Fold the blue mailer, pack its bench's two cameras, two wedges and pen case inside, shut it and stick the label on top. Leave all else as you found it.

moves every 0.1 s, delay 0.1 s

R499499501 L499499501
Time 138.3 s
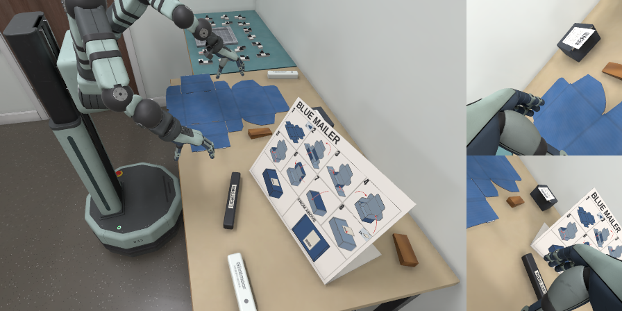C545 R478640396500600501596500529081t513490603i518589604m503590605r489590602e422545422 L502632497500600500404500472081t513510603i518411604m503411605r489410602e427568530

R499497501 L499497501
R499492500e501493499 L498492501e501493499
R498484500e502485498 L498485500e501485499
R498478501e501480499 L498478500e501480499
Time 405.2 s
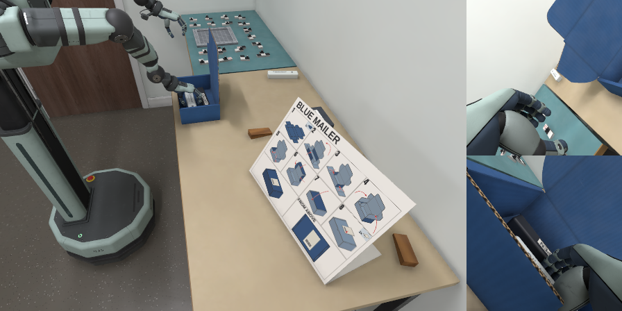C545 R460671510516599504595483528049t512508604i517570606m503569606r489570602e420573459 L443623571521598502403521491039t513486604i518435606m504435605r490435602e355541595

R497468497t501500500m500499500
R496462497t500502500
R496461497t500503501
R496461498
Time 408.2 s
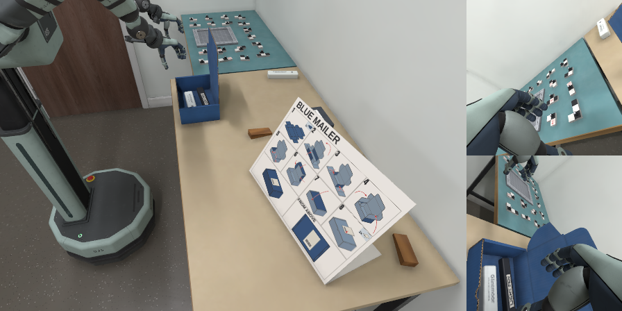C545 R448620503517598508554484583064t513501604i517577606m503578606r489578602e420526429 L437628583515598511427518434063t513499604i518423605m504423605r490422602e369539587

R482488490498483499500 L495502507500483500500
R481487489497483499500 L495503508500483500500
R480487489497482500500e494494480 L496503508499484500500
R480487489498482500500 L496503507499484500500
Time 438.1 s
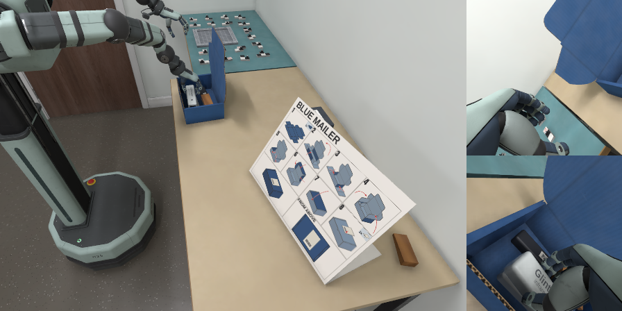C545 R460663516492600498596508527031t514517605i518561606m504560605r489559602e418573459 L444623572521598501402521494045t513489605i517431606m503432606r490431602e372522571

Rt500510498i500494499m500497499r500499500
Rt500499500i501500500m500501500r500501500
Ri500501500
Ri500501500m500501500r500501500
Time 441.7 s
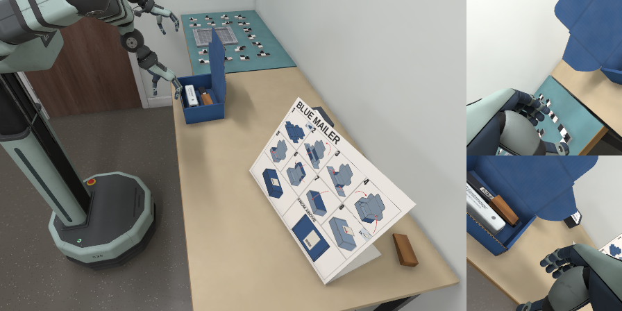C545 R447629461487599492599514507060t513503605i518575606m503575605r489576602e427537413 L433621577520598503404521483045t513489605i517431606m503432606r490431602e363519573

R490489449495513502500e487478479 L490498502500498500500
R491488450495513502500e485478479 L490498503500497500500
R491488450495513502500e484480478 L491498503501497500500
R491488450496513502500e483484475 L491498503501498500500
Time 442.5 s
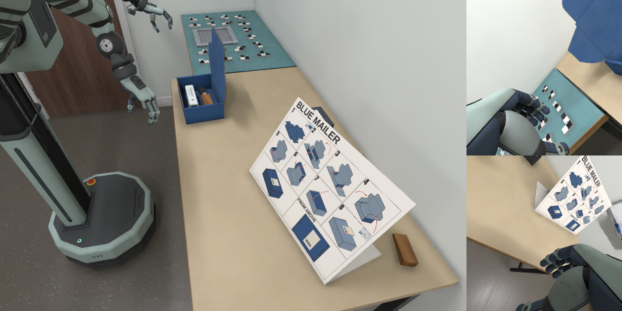C545 R439620416476596486592518466060t513503605i518575606m503575605r489576602e412520391 L425620581520598505405521475045t513489605i517431606m503432606r490431602e357517574

R491488450495513502500 L490498503500498500500
R490488450495513502500e478494478 L490498503500497500500
R490488450496513502500e477492483 L491498503500497500500
R491488450496514502500e479494484 L491498503500497500500
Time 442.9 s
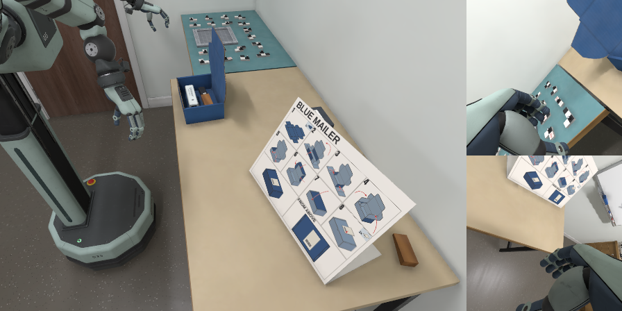C545 R435615394470594485583517447060t513503605i518575606m503575605r489576602e402516381 L421620582520598506406520472045t513489605i517431606m503432606r490431602e355516574

R491488450495513502500e481493489 L490498504
R490489450495513502500e482490497 L490499504500498500500e501497496
R490488450495513501500e484490500 L490499504500497499500e505495494
R491488450495513502500e488494498 L491498504500497500500e504496494
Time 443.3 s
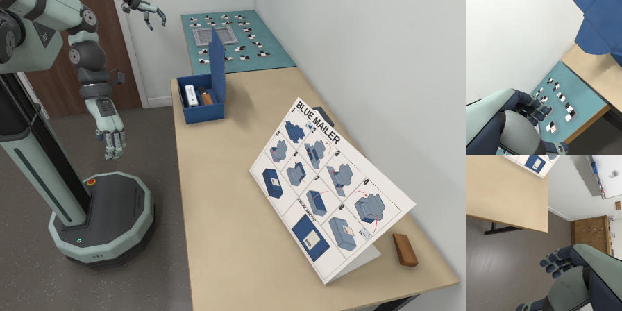C545 R431610372464592486570516430060t513503605i518575606m503575605r489576602e392513375 L417619584519598507407520468045t513489605i517431606m503432606r490431602e353515574

R491488450495513502500e493494502 L491498503500498500500e503496495
R491488450495513502500e496495503 L490498503500498500500e503496495
R491487450495513501500e501494508 L490498504500497500500e503496495
R490488450495513501500e508494515 L490498504500497500500e504497495
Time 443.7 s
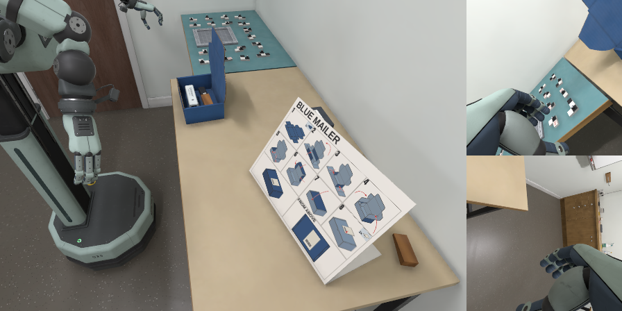C545 R427605350458590487554513417060t513503605i518575606m503575605r489576602e387510375 L413618586519598507409521465045t513489605i517431606m503432606r490431602e354513571

R490488451495513502500e514497517 L490499504500498500500e504497496
R492488455496511502500e514503508 L491499504500498500500e504498496
R495492472497507501500
R497498490 L497499500
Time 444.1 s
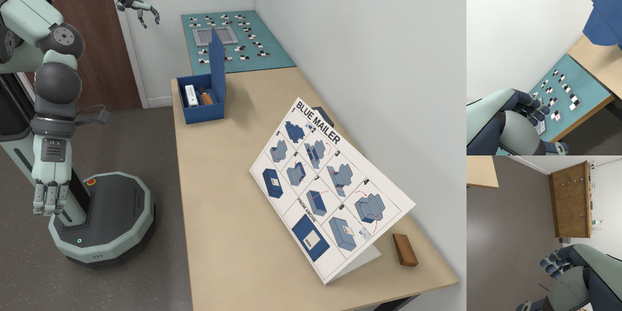C545 R423600328453588490537509407060t513503605i518575606m503575605r489576602e392509380 L410618587519598508410521461045t513489605i517431606m503432606r490431602e355511569

hold
R498499501
hold
hold
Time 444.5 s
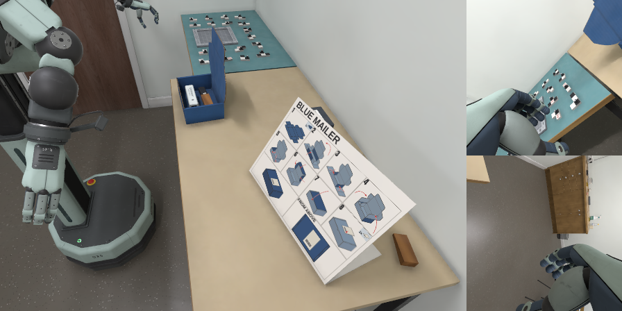C545 R423600326453588490535508406060t513503605i518575606m503575605r489576602e392510380 L409618587519598508410520461045t513489605i517431606m503432606r490431602e355511569

R500499501 L500500501
R500499502 L500500502
hold
L498500501
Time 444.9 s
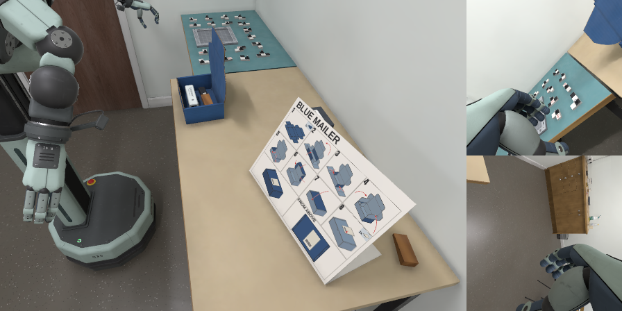C545 R423600326453588490535508406060t513503605i518575606m503575605r489576602e392509380 L410618588519598508410521461045t513489605i517431606m503432606r490431602e356511569

L498500500
hold
B501499501
R499500500 B502495504
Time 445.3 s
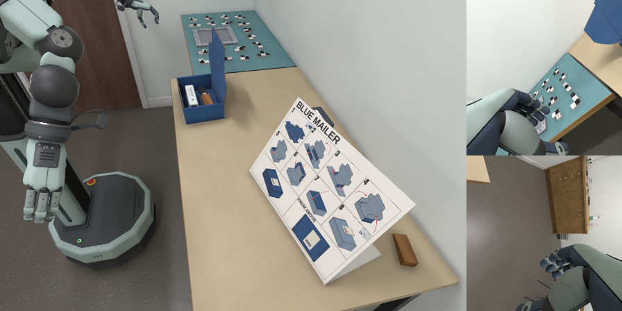C545 R423600326453588490535508406060t513503605i518575606m503575605r489576602e392509380 L409618588519598508410521461045t513489605i517431606m503432606r490431602e355512570

B505488508
B509481513
B512475518
B514470522
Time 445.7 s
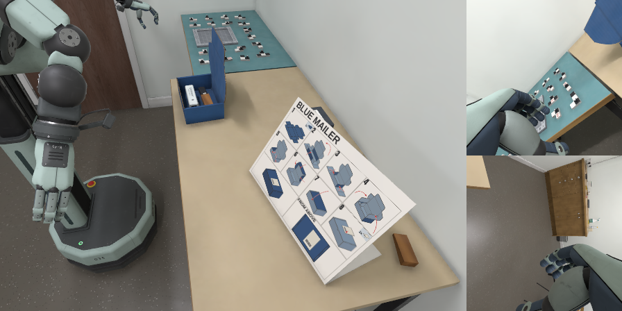C545 R429599325453588488537507407060t513503605i518575606m503575605r489576602e398510377 L409618586519598508411521459045t513489605i517431606m503432606r490431602e356512566

B517464526
B520459530
B522454534
B524450537
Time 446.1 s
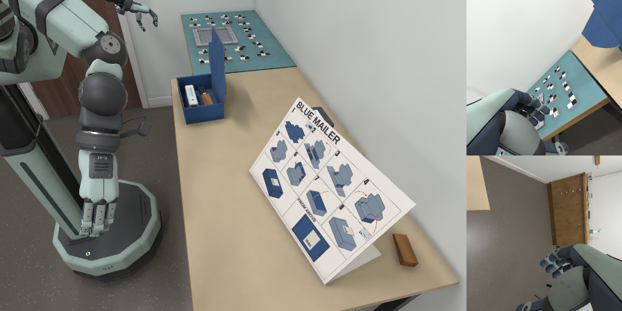C545 R450600319454588485544507411060t513503605i518575606m503575605r489576602e415510369 L410618578518598510415520452045t513489605i517431606m503432606r490431602e359512554

B526446540
B528443542
B530441544
B531439545
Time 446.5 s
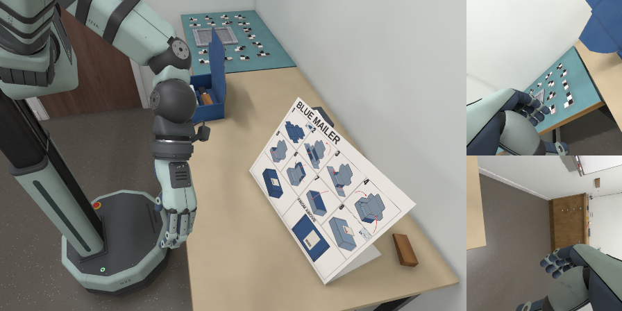C545 R484600314456588479555508417060t513503605i518575606m503575605r489576602e442510360 L412618566517598512421521442045t513489605i517431606m503432606r490431602e364512536

B531437546
B532436547
B532437547
B531437546
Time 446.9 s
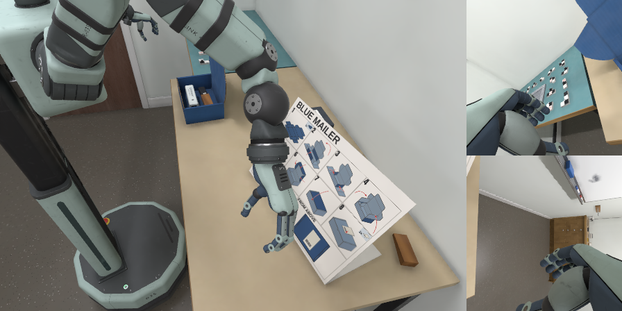C545 R528600314460588473567508426060t513503605i518575606m503575605r489576602e484510352 L418618551514598515432521430045t513489605i517431606m503432606r490431602e376512512

B531438546
B530440545
B528443542
B526446539
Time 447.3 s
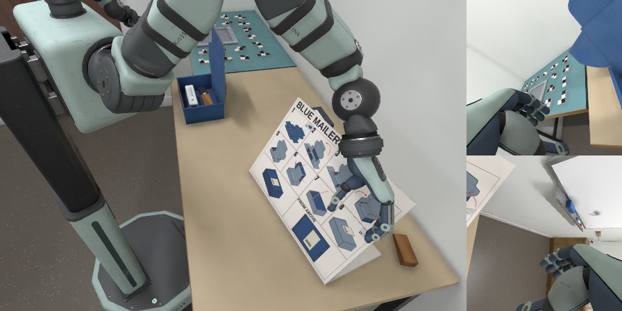C545 R563600319464588468576508435060t513503605i518575606m503575605r489576602e510510351 L423618541513598516441521422045t513489605i517431606m503432606r490431602e385512499

B525450537
B523454535
B520458531
B517463527
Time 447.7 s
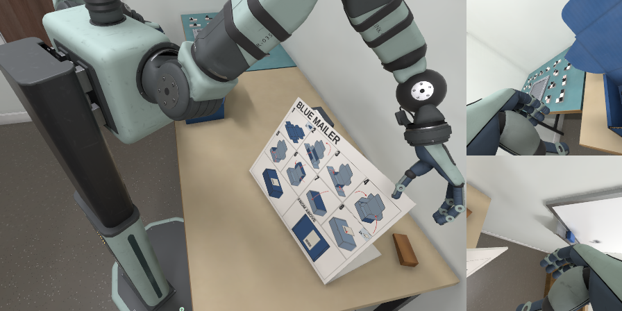C545 R594600327468588464583508444060t513503605i518575606m503575605r489576602e537509353 L430618531510598518450521416045t513489605i517431606m503432606r490431602e396512485

B515469523
B512474518
B509480514
B506487510
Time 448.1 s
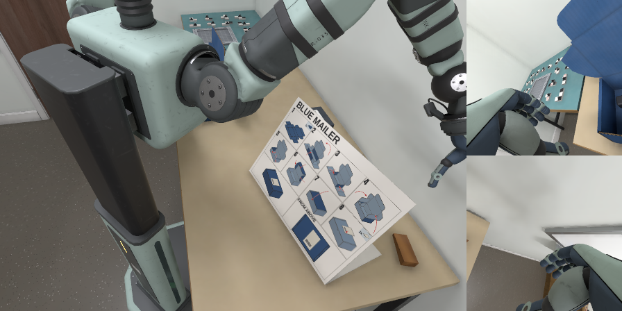C545 R613600334470588462587508451060t513503605i518575606m503575605r489576602e554509356 L434618526509598518456520412045t513489605i517431606m503432606r490431602e404512477

B503494505
hold
hold
hold
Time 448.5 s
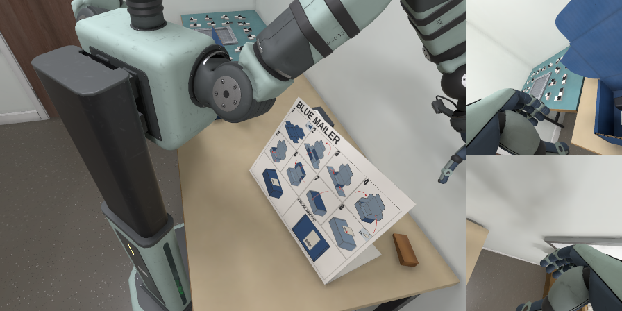C545 R617600336471588461587508452060t513503605i518575606m503575605r489576602e558509357 L435618525509598518458520412045t513489605i517431606m503432606r490431602e406512476

hold
hold
hold
hold
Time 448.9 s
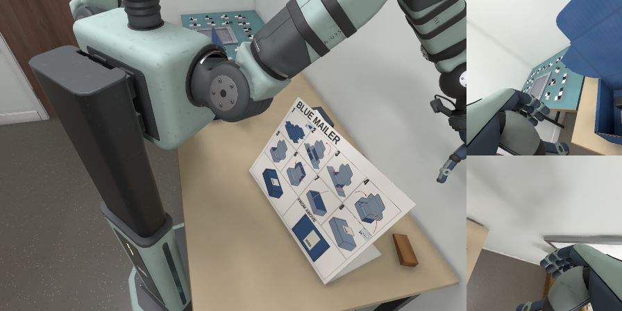C545 R617600336471588461587508452060t513503605i518575606m503575605r489576602e559510357 L435618525509598518458520412045t513489605i517431606m503432606r490431602e406512476

hold
R504516500t500499500i500502500m500501500r500502500
R510534501
R513542501500499500500
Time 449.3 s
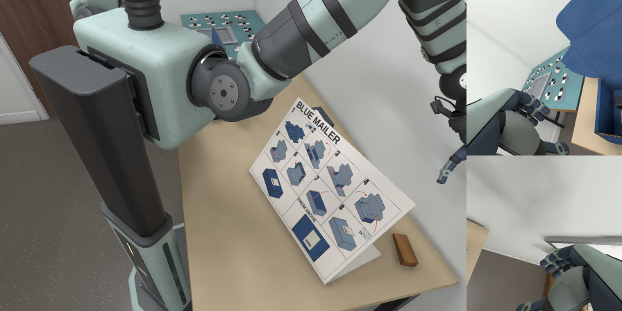C545 R617602336471588461587508452060t513503605i518575606m503576605r489576602e561511357 L435618525509598518458521412045t513489605i517431606m503432606r490431602e406512476

R512541501
R509541501
R505541500501499499500
R502541500
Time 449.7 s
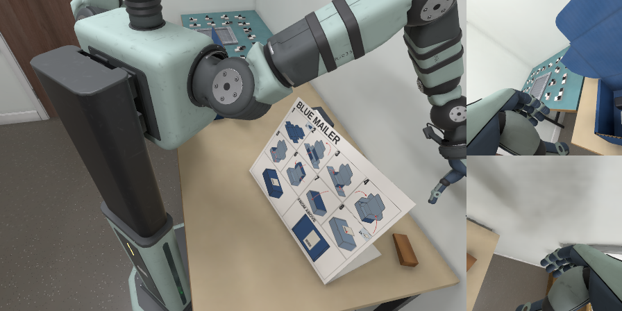C545 R623624337471588461588508453062t513502605i518577606m503576605r489577602e573527361 L435618525509598518458520412045t513489605i517431606m503432606r490431602e406512476

R500541500
R499541500
R498542500
R498542500
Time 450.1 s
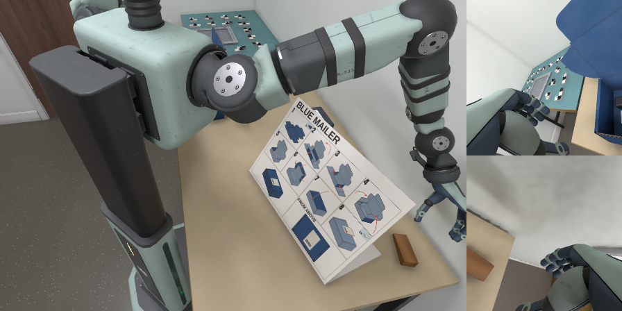C545 R623640337472588462588508453062t513502605i518577606m503576605r489577602e578537363 L435618525509598518458521412045t513489605i517431606m503432606r490431602e406512476

R498539499
R498523499
R499507500
hold
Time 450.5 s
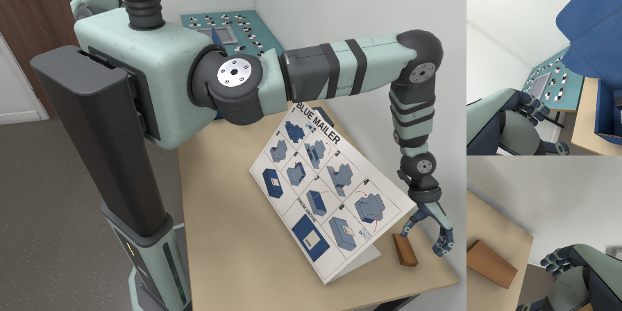C545 R623655337472588462588508452062t513502605i518577606m503576605r489577602e581550366 L435618525509598518458520412045t513489605i517431606m503432606r490431602e406512476

hold
hold
hold
R499510500500499500500
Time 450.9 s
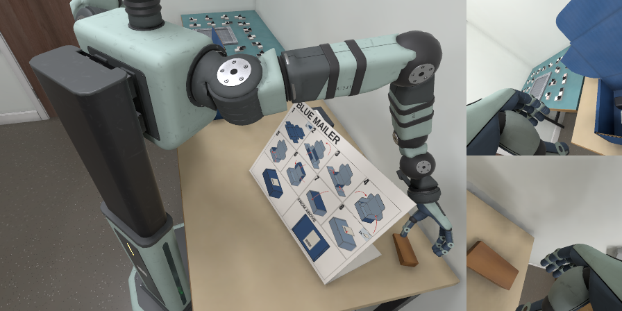C545 R623656337472588462588508453062t513502605i518577606m503576605r489577602e581550366 L435618525509598518458520412045t513489605i517431606m503432606r490431602e406512476

R499521500
R499526499
R499526500500499500500
R498525500
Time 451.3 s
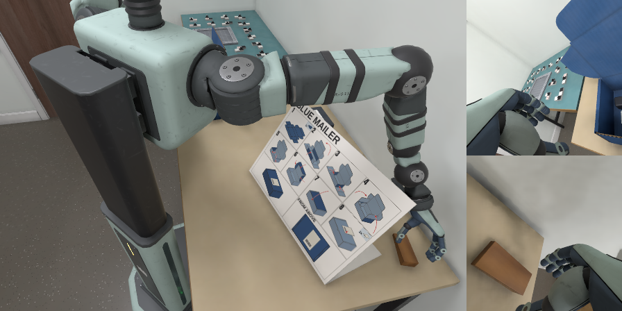C545 R623665337472588462588508453062t513502605i518577606m503576605r489577602e582557368 L435618525509598518458520412045t513489605i517431606m503432606r490431602e406512476

R498523500
R499514499
R499504499
hold
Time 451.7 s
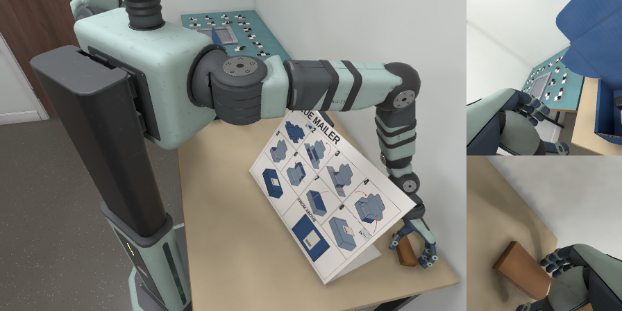C545 R623673337472588461588507454062t513502605i518577606m503576605r489577602e582566370 L435618525509598518458520412045t513489605i517431606m503432606r490431602e406512476

Rt500501500m500498500r501499500
Rt500504500i500497500m500495500r501496500
Rt500508500i500493500m500491500r500492500
Rt500510500i500490500m500490500r500490500
Rt500510500i500490500m500489500r500489500
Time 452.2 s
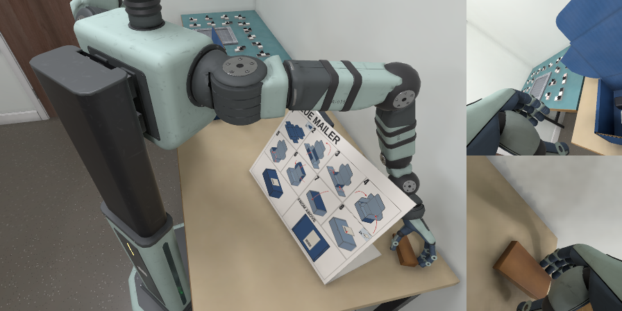C545 R623673337472588461588507454048t513509605i518571606m503568605r489570602e582566370 L435618525509598518458520412045t513489605i517431606m503432606r490431602e406512476

Rt500510500i500490500m500489500r500489500
Rt500510500i500490500m500488500r500488500
Rt500497500i500489500m500501500r500488500
Ri500493499r500499500
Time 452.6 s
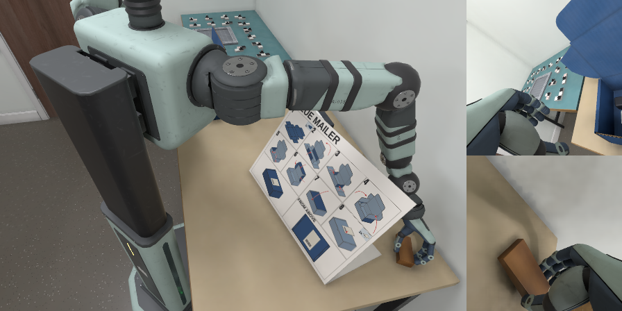C545 R623673337472588461588507454034t513514605i518560606m503560606r489559603e582566370 L435618525509598518458520412045t513489605i517431606m503432606r490431602e406512476

Rt500511498m500496499r500498499
Rt502529493i499491497m500490498r500498499
Rt504541486i499485495m500486496r500495498
R499497499t504540484i499480492r501494498
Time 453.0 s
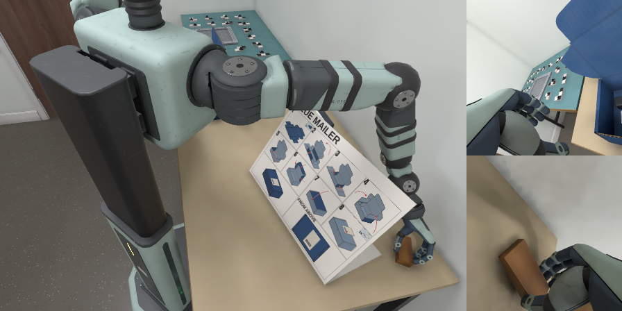C545 R623673337472588461588507454031t513515605i517559606m503559606r489557602e582566370 L435618525509598518458520412045t513489605i517431606m503432606r490431602e406512476

R500485499i500477492m501486495
R500471499t501538485
R499465499
R498467499t500538484r500495499
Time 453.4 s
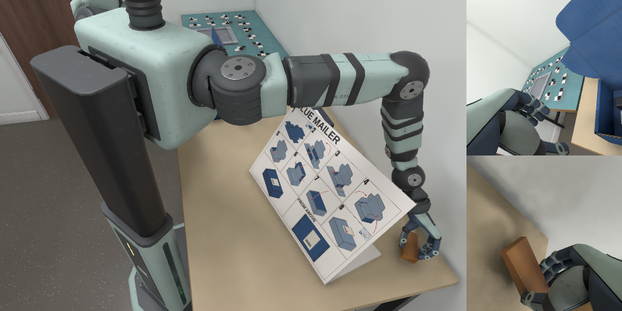C545 R623665337473588461588507454030t515516605i519559606m504559606r490556602e582560368 L435618525509598518458520412045t513489605i517431606m503432606r490431602e406512476

R498479499
hold
hold
hold
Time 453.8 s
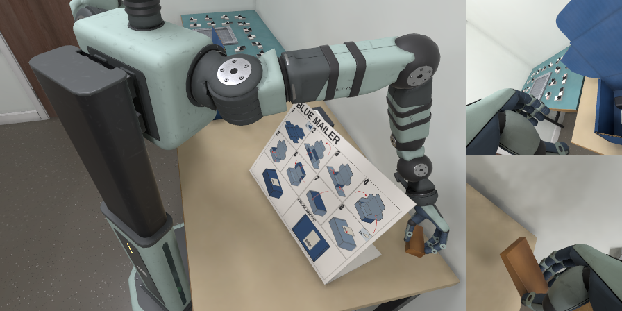C545 R623658337472588461588508454030t514516605i520558606m504559606r490557602e581552366 L435618525509598518458521412045t513489605i517431606m503432606r490431602e406512476

R500478499e497483492
R499457499
R497450499
R497450498
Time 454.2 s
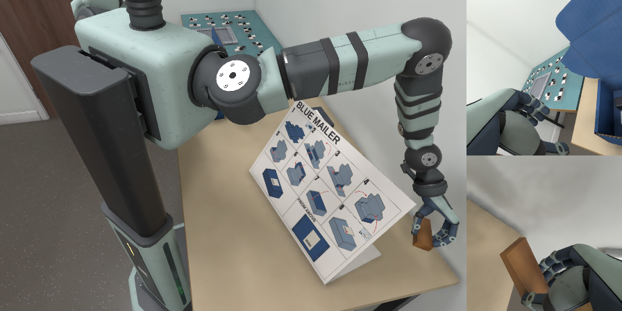C545 R623646337473588461589508454030t514516605i520558606m504559606r490557602e580544363 L435618525509598518458520412045t513489605i517431606m503432606r490431602e406512476

R499451499
R499452500500501500500
R498451499
R496451498
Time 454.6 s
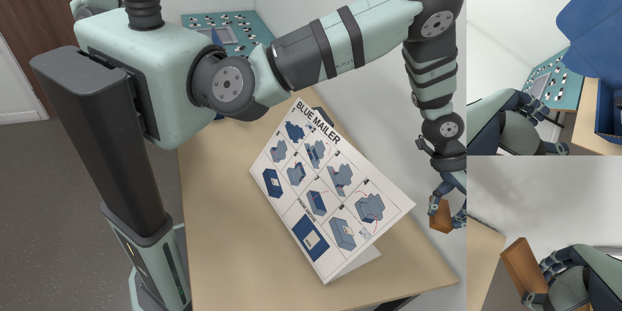C545 R623622337473588462589508454030t514516605i520558606m504559606r490557602e571524359 L435618525509598518458520412045t513489605i517431606m503432606r490431602e406512476

R491452497
R488452497e476471493
R487453497e474473495
R487457497e472474505
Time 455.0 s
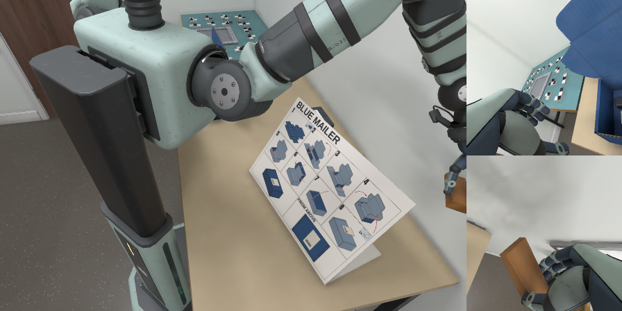C545 R619601336473588461589507454030t514516605i520558606m504559606r490557602e559510356 L435618525509598518458521412045t513489605i517431606m503432606r490431602e406512476

R491473498e482483509
Re494494506
hold
hold
